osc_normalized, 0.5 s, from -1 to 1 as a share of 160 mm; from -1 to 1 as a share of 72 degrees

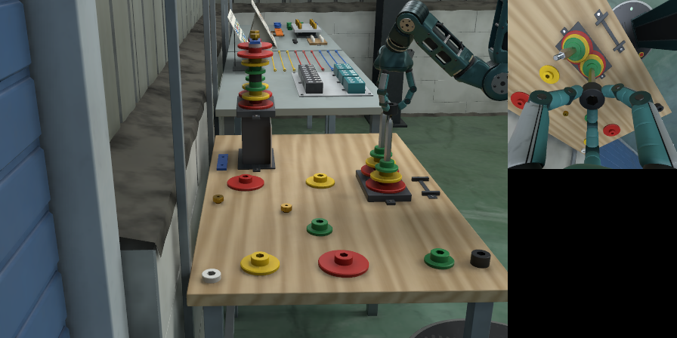R 349 -38 260, -1 0 -100, -57 82 1, 34, tips 0 -25 152, 21 12 152, -22 13 152. Base. Camera 313 1556 650, 24 -91 -35, -97 -25 -1

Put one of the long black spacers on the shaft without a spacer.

[-0.002, -0.003, -0.290, 0.003, -0.001, -0.001, 0.75, 0.000, 0.000, 0.000, 0.000, 0.000, 0.000, 0.000, 0.000, 0.000, 0.000, 0.000, 0.000]
